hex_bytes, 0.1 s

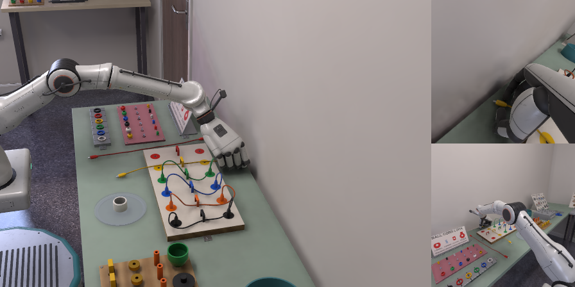R 108 1004 1468, 22 96 17, 62 0 -78, 10, tips 25 44 154, 25 90 156, 9 61 105, -14 57 94, -31 55 85. Base. Camera 1002, 2 53 85, 100 -4 0

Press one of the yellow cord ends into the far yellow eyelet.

800800800800800800F818008008008007F17F6800800800800800800800800800800800800
